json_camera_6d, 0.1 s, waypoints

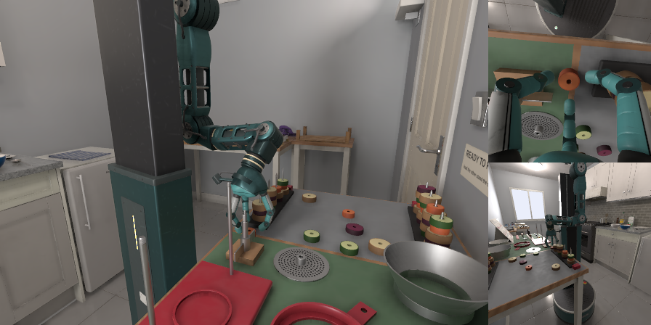R 14 166 702, 2 97 25, 76 -17 62, 52, tips 0 -34 152, 30 17 152, -30 17 152. Base. Camera 1231, -2 -97 -25
{"arm": {"position": [0.014, 0.166, 0.702], "rotation": [-0.646, -0.180, 0.742, 0.763, -0.174, 0.623], "gripper": 0.052, "thumb": [0.000, -0.034, 0.152], "index": [0.030, 0.017, 0.152], "middle": [-0.030, 0.017, 0.152]}, "base": [0.000, 0.000, 0.000]}

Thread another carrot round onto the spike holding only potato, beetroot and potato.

{"arm": {"position": [0.014, 0.180, 0.705], "rotation": [-0.647, -0.180, 0.741, 0.762, -0.174, 0.623], "gripper": 0.043, "thumb": [0.000, -0.029, 0.152], "index": [0.026, 0.015, 0.152], "middle": [-0.026, 0.015, 0.152]}, "base": [0.000, 0.000, 0.001]}
